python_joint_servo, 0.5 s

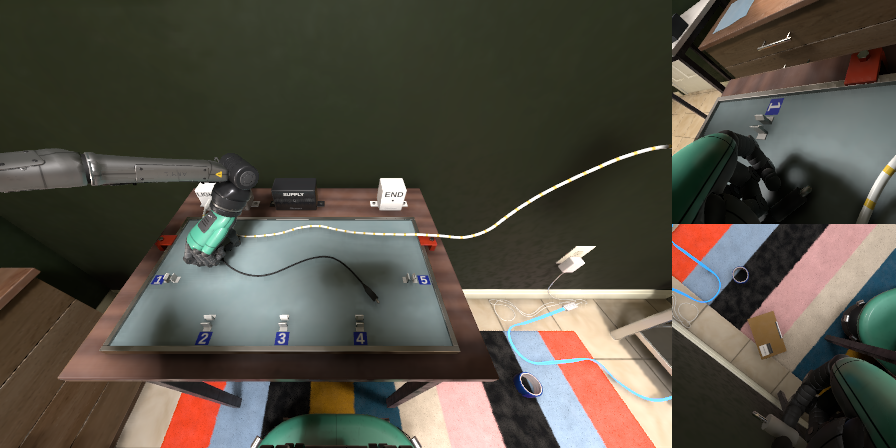R joints 131 75 -102 68 -87 98 -10, 537 -580 241, 74 3 -67, -67 -3 -74, 0, tips 18 35 106, 19 57 107, 6 45 63, -10 43 56, -22 41 51. L joints 111 38 -122 87 -80 102 -1, 478 275 -3, -1 0 -100, 69 -72 -1, 21, tips 17 -22 106, 17 -72 107, 7 -44 74, -10 -40 66, -22 -39 58. Torso joints 192. Base. Head 0 35. Camera 170 0 431, 69 0 -72, 0 -100 0
right.servo_j([2.291, 1.309, -1.788, 1.185, -1.526, 1.703, -0.173])
right.gripper.move(0.000)
right.move_thumb(0.018, 0.035, 0.106)
right.move_index(0.019, 0.057, 0.107)
right.move_middle(0.006, 0.045, 0.063)
right.move_ring(-0.010, 0.043, 0.056)
right.move_little(-0.022, 0.041, 0.051)
left.servo_j([1.942, 0.656, -2.135, 1.525, -1.401, 1.785, -0.020])
left.gripper.move(0.021)
left.move_thumb(0.017, -0.022, 0.106)
left.move_index(0.017, -0.072, 0.107)
left.move_middle(0.007, -0.044, 0.074)
left.move_ring(-0.010, -0.040, 0.066)
left.move_little(-0.022, -0.039, 0.058)
torso.move(0.192)
base.move(0.000, 0.000, 0.000)
head.move(0.002, 0.614)

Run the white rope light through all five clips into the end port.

right.servo_j([2.290, 1.308, -1.788, 1.181, -1.525, 1.703, -0.175])
right.move_thumb(0.021, 0.051, 0.098)
right.move_index(0.023, 0.040, 0.094)
right.move_middle(0.006, 0.044, 0.063)
right.move_little(-0.021, 0.041, 0.052)
left.servo_j([1.961, 0.642, -2.108, 1.494, -1.349, 1.830, 0.018])
left.move_thumb(0.016, -0.022, 0.107)
left.move_index(0.016, -0.072, 0.107)
left.move_ring(-0.010, -0.040, 0.065)
left.move_little(-0.022, -0.039, 0.059)
